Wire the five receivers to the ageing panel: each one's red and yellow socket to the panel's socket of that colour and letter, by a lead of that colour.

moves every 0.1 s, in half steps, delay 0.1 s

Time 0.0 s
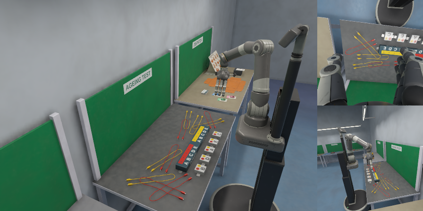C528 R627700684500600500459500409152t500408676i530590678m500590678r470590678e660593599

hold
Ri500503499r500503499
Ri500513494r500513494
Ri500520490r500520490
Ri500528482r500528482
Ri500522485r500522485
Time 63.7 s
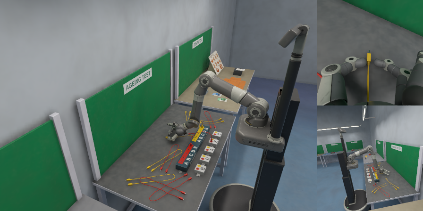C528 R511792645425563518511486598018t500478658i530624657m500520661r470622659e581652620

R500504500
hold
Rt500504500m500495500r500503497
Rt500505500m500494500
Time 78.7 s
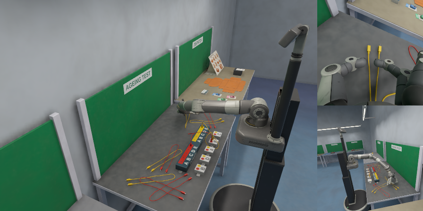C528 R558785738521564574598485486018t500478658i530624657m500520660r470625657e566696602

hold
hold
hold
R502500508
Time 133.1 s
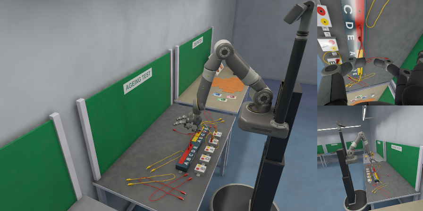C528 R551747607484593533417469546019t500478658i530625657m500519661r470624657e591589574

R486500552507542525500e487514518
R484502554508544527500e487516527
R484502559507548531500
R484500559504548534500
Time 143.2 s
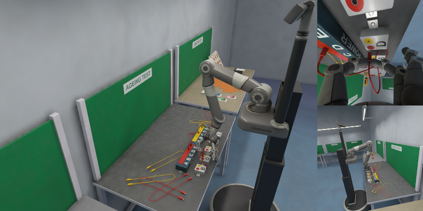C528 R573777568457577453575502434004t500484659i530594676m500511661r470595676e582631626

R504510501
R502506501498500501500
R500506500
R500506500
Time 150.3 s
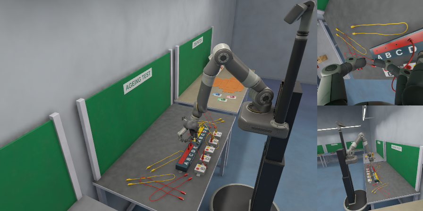C528 R532747566456587476566549557019t500478658i530625657m500520661r470622659e586593565

R449500490520452526500
R449500490520452526500
R449500490520452526500r500503497
R451502487522454527500e481524499
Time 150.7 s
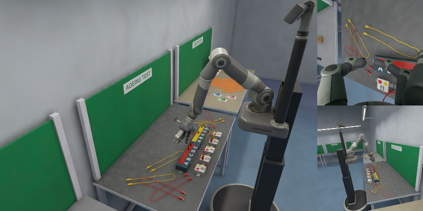C528 R521747564450582471530548582019t500478658i530625657m500520661r470623659e582599561

R449500488522454527500e483522505
R449500490522454527500
R449502490523456529500
R451506487525458530500
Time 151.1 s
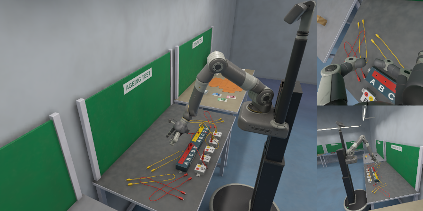C528 R509747561445576466489534593019t500478658i530625657m500520661r470622659e577604560

R451520487525458530500
R451538487526458532500
R452562491526462532500
R454582492525464530500
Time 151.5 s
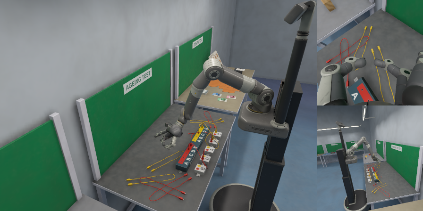C528 R498753558440570461454509588019t500478658i530625657m500520661r470622659e570618556

R464596492522470527500
R473602493516480520500
R484594496510488514500
R496580499
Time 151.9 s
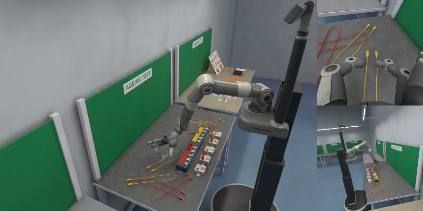C528 R490774556436565458437487577019t500478658i530625657m500520661r470622659e563641555

R500558500501500502500
R502536501
R501518502
hold
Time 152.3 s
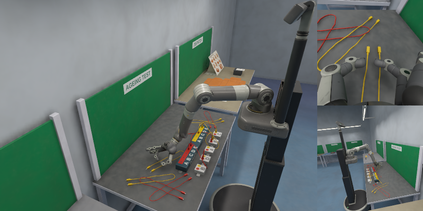C528 R490785556436564458436486576019t500478658i530625657m500520661r470622659e561650556

hold
R497500497
R489502491
R480508481
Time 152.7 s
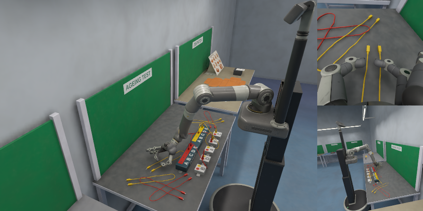C528 R489785555436564458436486576019t500478658i530625657m500520661r470622659e561651555

R472514475501500502500
R472520475
R475524478
R481522485
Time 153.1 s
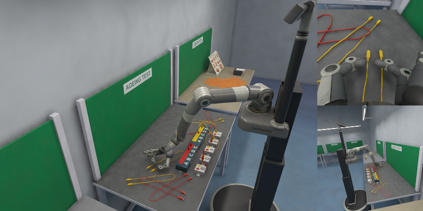C528 R483789550435564458436485576019t500478658i530625657m500520661r470622659e561656554

R491520492
R497514497
R500512500
hold
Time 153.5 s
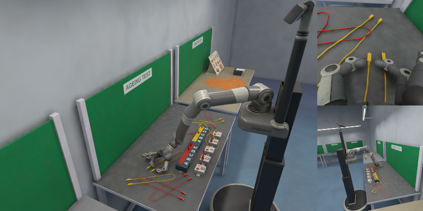C528 R482793548435564458436485576019t500478658i530625657m500520661r470622659e561660554

hold
Rt500504500m500495499r500503498
Rt500505500m500494499
hold
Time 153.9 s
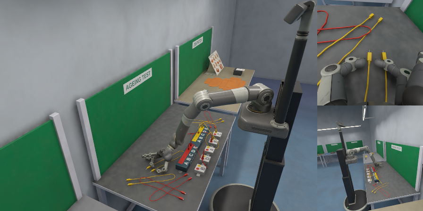C528 R481793549435564458437485576015t500479658i530625657m500518660r470623658e561660554

Rt500504500m500495500
Rt500503500m500495500
Rt500503500
Rt500504500m500495500
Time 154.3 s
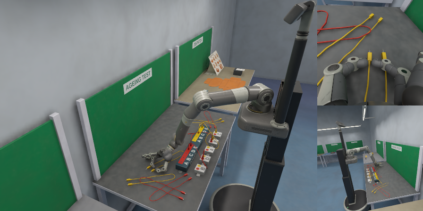C528 R481793549435564458437485576006t500483658i530625657m500512660r470624657e561660554

Rt500504497i500497503m500492495r500497502
Rt500509494i500493506m500484490r500493506
Rt500513490m500477483r500493506
Ri500493506m500478485r500492506
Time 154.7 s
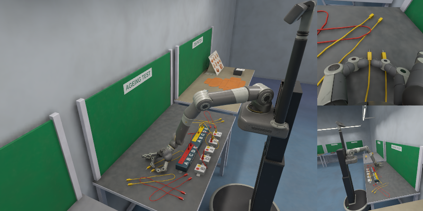C528 R481793549435564458437485576005t500484658i530621660m500512660r470621660e561660554

Rt500515491i500492506m500476485r500492506
Ri500492506r500492506
R499500498i500492506m500476484r500492505
R499496498t500515490i500492505r500492505
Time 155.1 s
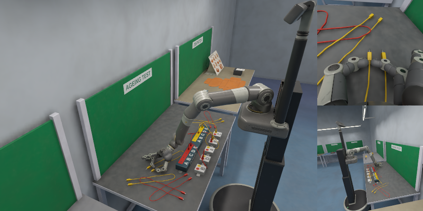C528 R481793549435564459437485576004t500484659i530612667m500511661r470615664e561660553

R499488498r500492505
R500480500i500497502r500492505
R501472502i500496502r500492505
R501470502i500496502r500492505
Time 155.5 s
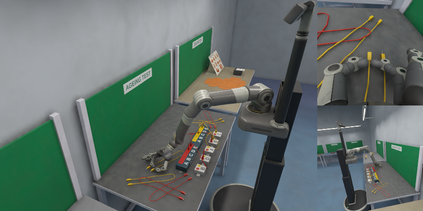C528 R481790548435564458437485576004t500484659i530606671m500511661r470607670e561656553

R500480500i500497501m500477484r500492504
Ri500497502r500492504
Ri500496502r500494503
hold
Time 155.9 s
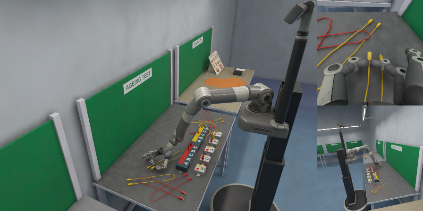C528 R482787548435564458437485576004t500484659i530602673m500511661r470597675e561653553

Ri500498501
R500498500t500514490i500498500m500478485
R500490500t500513491i500498500m500480487
R500476500t500512492m500481488
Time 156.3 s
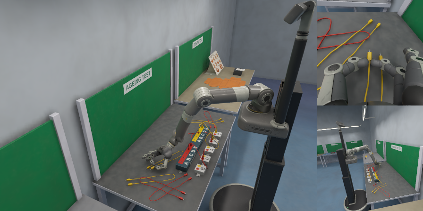C528 R481786548435564458437485576004t500484659i530597675m500511661r470595676e561653553

R501456504502500499500i500498501m500483489
R503438510504500499500t500511493
R508422527507500496500m500484490
R514412550515500494500
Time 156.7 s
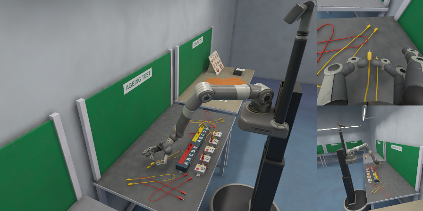C528 R482773551436566460437483576004t500484659i530595676m500511661r470595676e563640552

R523406579524500491500t500510493
R529406600532500489500
R534412611535500486500m500485491
R537424614537500485500
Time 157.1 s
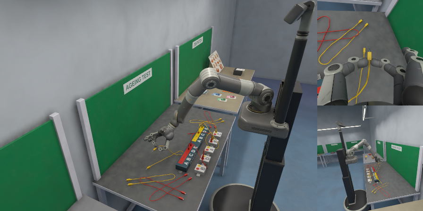C528 R488753572441577476435472571004t500484659i530595676m500511661r470595676e571618553

R539444614538502487500
R540464609536502488500t500510494
R540482603535500486500
R541494599535502486500
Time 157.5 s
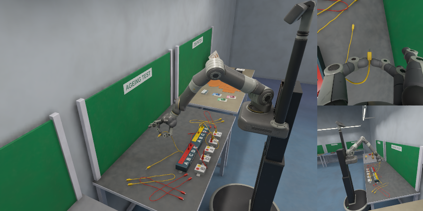C528 R497744596448586498432460562004t500484659i530595676m500511661r470595676e576608553

R542500594535502486500e501506481
R542502590533500484500e497512482
R545502585533500484500e496512487
R547502582531502485500e496512487
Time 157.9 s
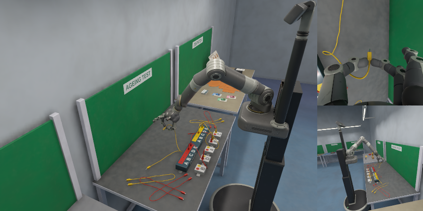C528 R506745616457588520428454552004t500484659i530595676m500511661r470595676e576610550

R547500576531502485500e494514487
R545500570529500483500e494516487
R546500566527500484500e492518488
R549502563526500482500
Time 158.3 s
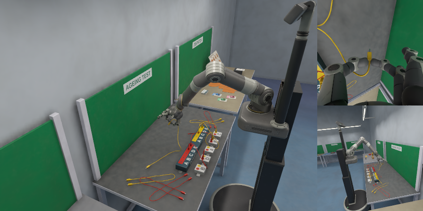C528 R516744632467586538423452542004t500484659i530595676m500511661r470595676e575613548

R550502557524498483500
R550502552522498483500e492524486
R551502548522498481500e489542463
R552502543520498482500e488548460
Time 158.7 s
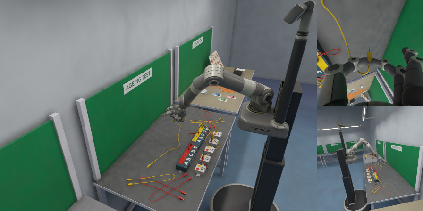C528 R528745645478582552416457533004t500484659i530595676m500511661r470595676e573618545

R555502538518498482500e492538471
R556502536516496483500e494528481
R555500532515494481500e495522489
R558500527513494482500e496516493
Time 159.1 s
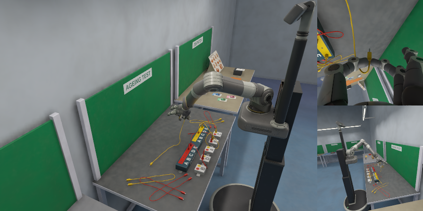C528 R540745653487578562410465525004t500484659i530595676m500511661r470595676e571624541

R556502521512496482500e497500505
R561504518511496480500e504474534
R560502514508494483500e505454555
R561502510505492482500e506460550
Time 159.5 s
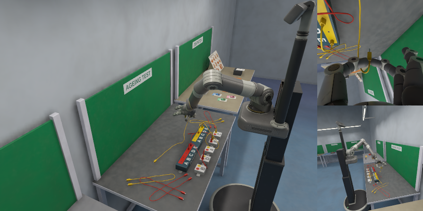C528 R552745657494574567405476518004t500484659i530595676m500511661r470595676e572618548

R561500503503492482500
R562502499503492482500
R563506496501492483500
R562510492497494484500
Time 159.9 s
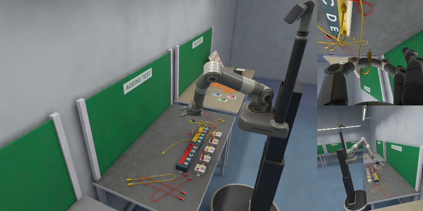C528 R566745657499573569401488511004t500484659i530595676m500511661r470595676e573612555

R563526488496494487500
R556546486497494488500
R544570487495494491500
R532584489496496493500
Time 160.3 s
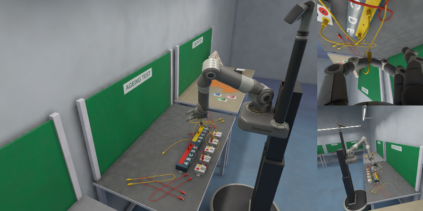C528 R578755654502574567400497507004t500484659i530595676m500511661r470595676e571615565

R519582493e471564544
R509570495499498498500
R504550499
R500530500498500501500
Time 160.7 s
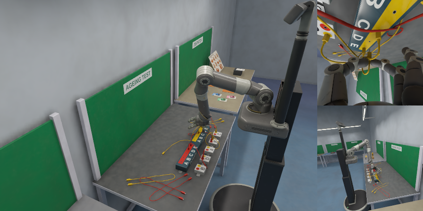C528 R581770653503575567400500505004t500484659i530595676m500511661r470595676e565628571

R498514499
hold
hold
hold
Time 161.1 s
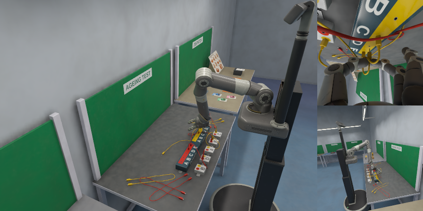C528 R580772653503575566400499505004t500484659i530595676m500511661r470595676e565629572

R502502501496500501500
R502506501494502502500
R502506501
R500506500
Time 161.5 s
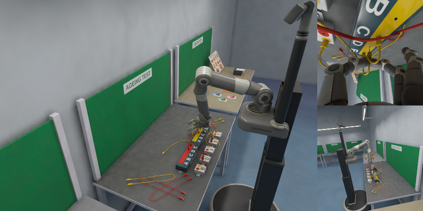C528 R581773653503577564400499506004t500484659i530595676m500511661r470595676e565628575

R499508498
hold
R500506500
hold
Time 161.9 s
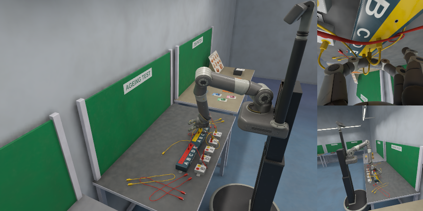C528 R581775653503577564400499506004t500484659i530595676m500511661r470595676e565629576

hold
hold
hold
R500504500t500515491i500501500m500478486r500501500
R498506501496498501500t500516490m500476484
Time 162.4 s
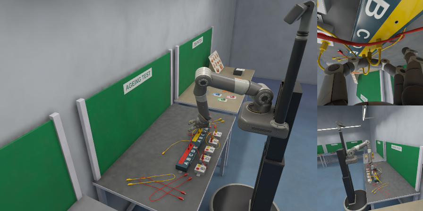C528 R581775653503577564400499506004t500484659i530595676m500511661r470595676e565630576

R499506502486498502500i500499500r500499500
R501504504473500501500i500499500r500499500
R502502506465500502500
R499500504465500502500
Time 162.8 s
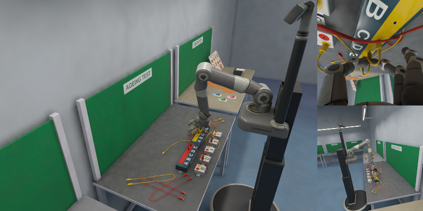C528 R581776653502586551400499506004t500484659i530594676m500511661r470595676e570621591

R499500504466500504500
R501500504468500503500
R501504504480500502500
R501508502
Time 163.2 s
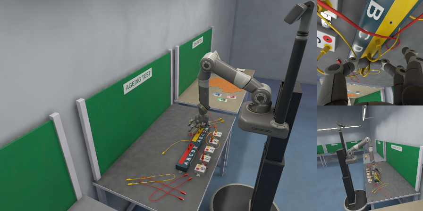C528 R581776654501595532400499506004t500484659i530595676m500511661r470595676e580614609

R499512498498500501500
R499516498
R501516502
R501518502
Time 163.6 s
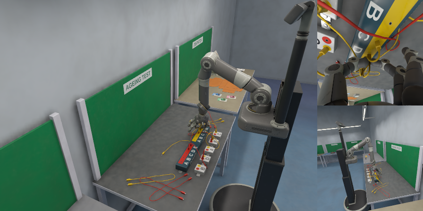C528 R580778653501595531400499505004t500484659i530595676m500511661r470595676e580615610

R501518502
R501520502
hold
hold
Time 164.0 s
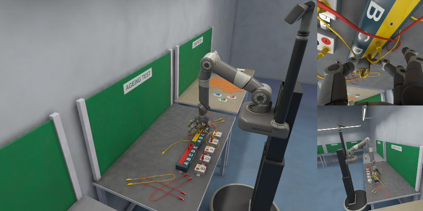C528 R581778653500595531400499506005t500484658i530595676m500512660r470595676e580616611

hold
hold
hold
hold
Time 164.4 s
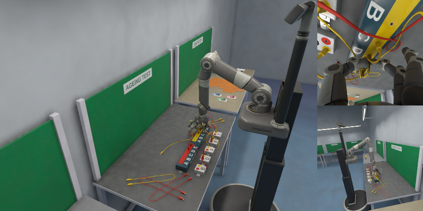C528 R581778653500595531400499506005t500484658i530595676m500511660r470595676e580616611

R499514502
R499508502
R499504502t500512493i500508496m500483489r500508496
R499502502t500502497i500517491m500497496r500517491
R501500502t500495500i500522487m500507500r500522487
R501496502t500494500i500522485m500509500r500522485
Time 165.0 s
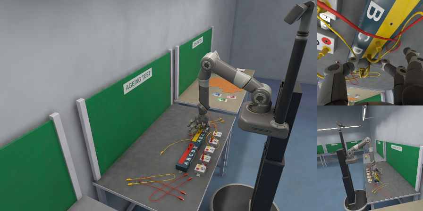C528 R581778653501595531400499506005t500483658i530605671m500511660r470605671e580616610

R499480498t500494500i500515488m500510501r500515488
R502464491t500495500i500509492m500505500r500509492
R509442487t500496500m500501500
R519424486t500499500
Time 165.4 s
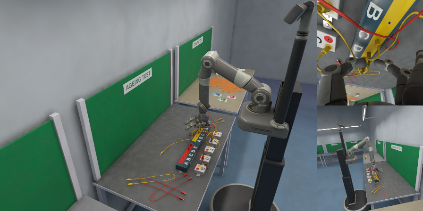C528 R581772652500595531400499506020t500478657i530623658m500520660r470623658e582609606

R536408488t500501500
R546404487
R523434487498502501500
R490470486495504504500
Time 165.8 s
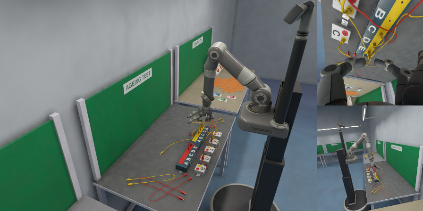C528 R588753649500595531400498505019t500478657i530624657m500520660r470624657e593592599

R455482482491504507500
R433476471488506510500
R416476460481510514500
R401484452473512516500
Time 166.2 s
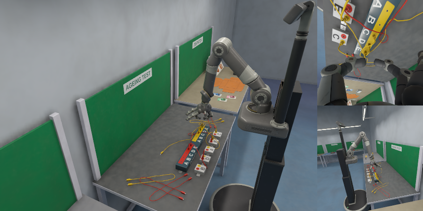C528 R577748643495597524401492510018t500478657i530624657m500520660r470624657e596588596

R395494453468514518500e511502530
R393498454464514519500
R392500452459512518500
R392500452455512517500
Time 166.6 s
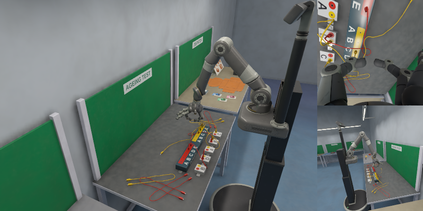C528 R554746632484599501404484523018t500478657i530624657m500520660r470624657e597590603

R393504454453514518500
R391512454451514518500
R392528452450514521500
R395546453450514523500e481604593
